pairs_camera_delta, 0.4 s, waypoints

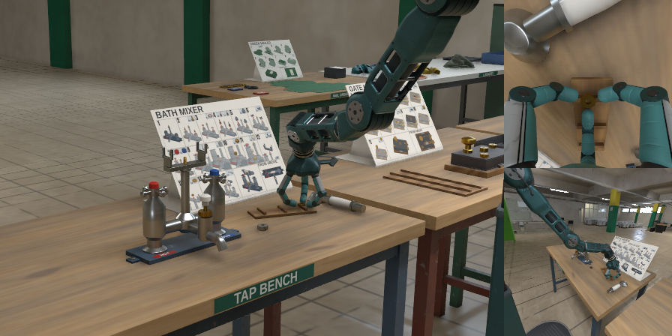R 137 104 2085, -2 97 24, -17 23 -96, 32, tips 0 -24 137, 21 12 136, -21 12 137. Base. Camera 1465, 1 -97 -24

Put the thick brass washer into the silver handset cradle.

position x=+0 y=+0 z=+0 rotation rx=+0.0 ry=+0.0 rz=+0.1 grip=-14 thumb thumb_x=+0 thumb_y=+8 thumb_z=+0 index index_x=-6 index_y=-3 index_z=+1 middle middle_x=+8 middle_y=-5 middle_z=+0 | base forward=+0 left=+0 turn_left=+0.0
